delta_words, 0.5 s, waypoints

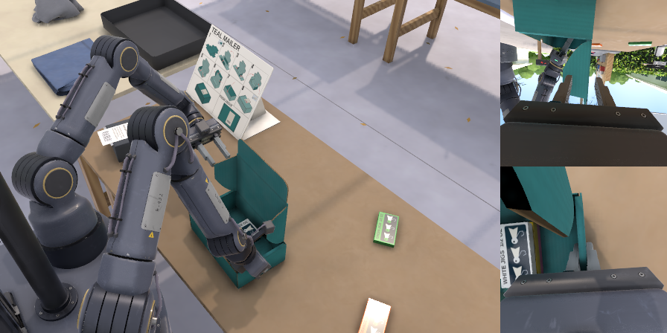R 30 1061 682, 39 88 27, 58 0 -82, 9. L -91 939 960, 56 26 -79, 81 0 58, 40. Base. Camera 1098, 0 71 70, 100 0 0

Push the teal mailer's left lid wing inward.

R right 1 down 4 away 1 tipaway 0 close 2 L right 43 near 65 tipaway 0 B500500500
